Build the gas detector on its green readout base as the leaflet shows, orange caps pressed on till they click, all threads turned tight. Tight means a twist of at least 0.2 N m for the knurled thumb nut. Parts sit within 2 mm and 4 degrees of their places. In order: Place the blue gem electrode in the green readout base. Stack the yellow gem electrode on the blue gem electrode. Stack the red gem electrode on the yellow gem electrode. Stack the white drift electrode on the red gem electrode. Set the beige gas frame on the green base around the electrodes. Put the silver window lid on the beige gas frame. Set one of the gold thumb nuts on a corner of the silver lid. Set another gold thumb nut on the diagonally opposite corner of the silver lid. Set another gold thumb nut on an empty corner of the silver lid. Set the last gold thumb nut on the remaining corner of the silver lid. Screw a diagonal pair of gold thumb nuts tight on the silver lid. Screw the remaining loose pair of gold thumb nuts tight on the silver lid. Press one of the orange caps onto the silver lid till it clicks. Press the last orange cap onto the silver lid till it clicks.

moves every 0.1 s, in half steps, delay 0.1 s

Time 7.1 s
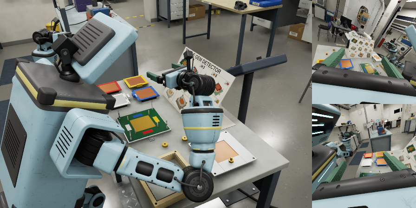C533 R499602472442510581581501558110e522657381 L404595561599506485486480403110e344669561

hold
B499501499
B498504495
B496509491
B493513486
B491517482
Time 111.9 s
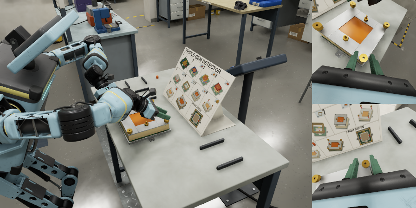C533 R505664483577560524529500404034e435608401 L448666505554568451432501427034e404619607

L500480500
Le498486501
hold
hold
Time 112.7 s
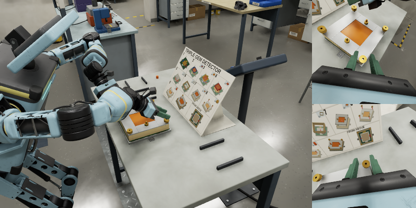C533 R505662483575561526533500406034e434606400 L448661505555569454435500424034e405614606

R484496505496466509500 L503498505508466509500
R483502506495462510500 L505502504508462514500e533478454
R483504506495462510500 L503502505508460514500
R481502507495462510500 L501502506508458514500
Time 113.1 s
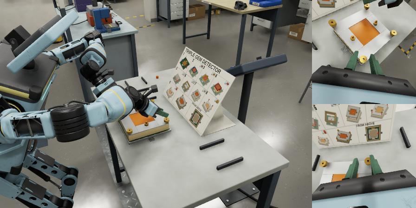C533 R501662484560568542557500418034e432603396 L449661506559577474459500409034e411610597

R480502505492460510500e497494495 L501504506507456515500e525480449
R480500503491460508500e495502489 L501502506505456516500
R479504504491458508500e501518490 L499502505504454518500
R477504505491458508500 L498502504503452520500
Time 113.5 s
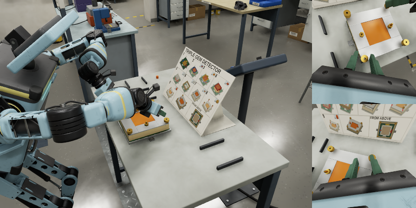C533 R497662485541574553579500439034e431604394 L449661507553584496492500400034e416606586

R476504503490456506500 L498504504500452519500
R476502503487454506500 L498504504498448520500
R478502502487454506500 L497502502495444519500
R480502503487452506500 L497502502492442521500e510502470
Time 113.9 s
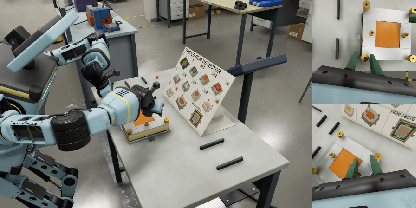C533 R492663486518580556595500469034e433611394 L448662508538592513532500405034e420607577

R484504500486450504500 L496502500490440522500
R486504499484450500500 L496502500486436520500
R487504498483448499500 L495504496484432519500
R492502498483446499500 L497502495483434518500
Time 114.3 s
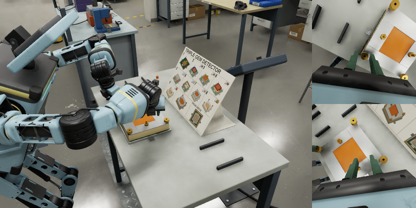C533 R489663485499586551600500502034e436613400 L447663508518597516569499427034e421608574

R495502496482442497500 L497502495481434514500
R500502496482438494500 L499500494478436511500
R504502495483436492500 L499502494479442508500e495508519
R512504493481432488500 L500510496486460504500
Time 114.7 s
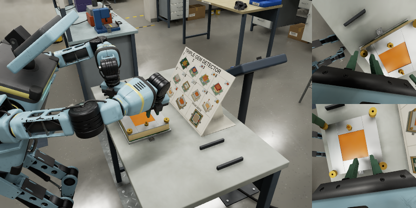C533 R488664484481593532586500551034e439614417 L447663506501600503596500473034e421612577

R518504491482428485500 L501516497492478502500
R525502492484424482500 L501512497
R533502492488422480500
R538502493489422478500
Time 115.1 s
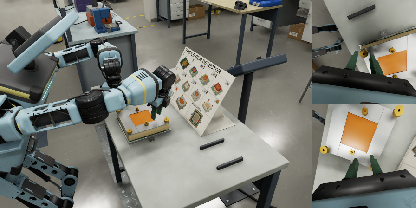C533 R494664482481598510545499590034e439614435 L447665506500600500599500483034e421614578

R539502495493422476500
R538502498495428477500
R536502497498436478500
R525508499500454484500
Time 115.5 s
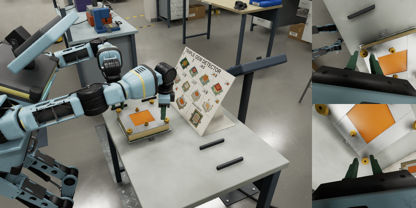C533 R502665482496600500491500600034e438615443 L447665506500600500599500483034e421614578

R515514498500474493500
R507512500501488497500
hold
hold
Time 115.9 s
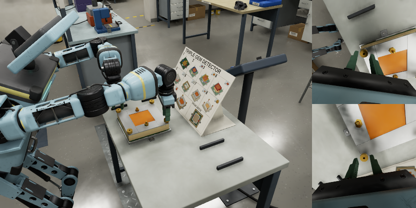C533 R504667482499600500478500598034e438615442 L447665506500600500598500483034e421614578

R499500498
hold
hold
R500504500500496500500 L500506500499496498500
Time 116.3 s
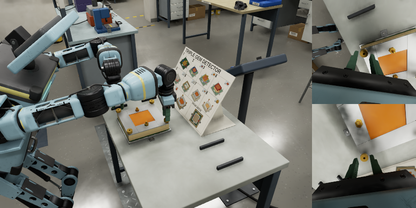C533 R504667482499600500479500598034e438615442 L447665506500600500598500483034e421614578

R500508500500492500500 L500510500499490498500
R501514502500488500500 L500514500500486500500
R501516502500486500500 L500514500500484500500
R501516502500484500500 L500516500500484500500
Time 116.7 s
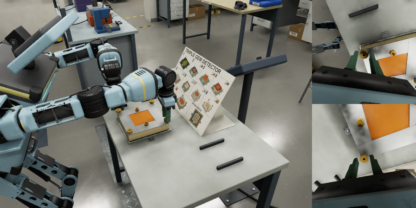C533 R504669482499600500470500595034e438617442 L447668506501600500600499492034e421615579

R500514500500484500500 L498514501499484498500
R500512500502488499500 L500512500499486498500
R500510500502492499500 L500510500500490500500
R500506500500494500500
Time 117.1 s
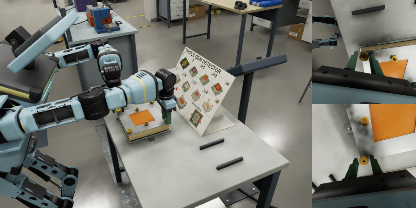C533 R504672482500600501461499592034e439618441 L447671506501600499600499503034e421616579

L500502500500498500500
hold
R500500500500500500466 L500500500500500500466
hold
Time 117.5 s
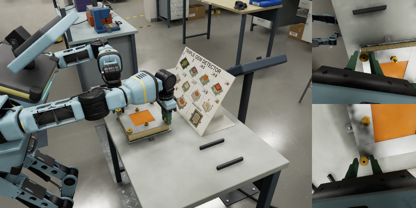C533 R504672482500600500460500592030e438618441 L447671506501600499600499503030e421616579

hold
hold
R500500500500508500500 L500500500500508500500
R500500500500546500500 L500500500502546499500
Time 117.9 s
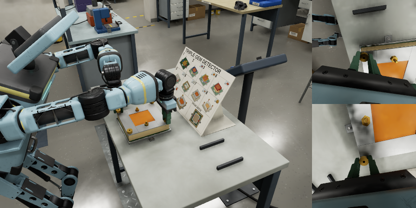C533 R504672482500600500462500593025e438618441 L447671506501600499600499501023e421616579

R500500500500588500500e501494502 L500500500502588499500
R500500500500606500500 L500500500502606499500
R500500500500610500500 L500500500502608499500
R500500500500610500500 L500500500502610499500
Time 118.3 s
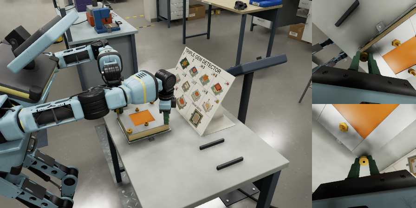C533 R504672482500600500534500594025e438617441 L447671506501600500575499434023e421618579

R500500500500610500500 L500500500502610499500
R500500500501608502500 L500500500502610499500
R501500502501608502500 L500500500501610502500e500500500
R501500502500608500500 L498500501501608502500
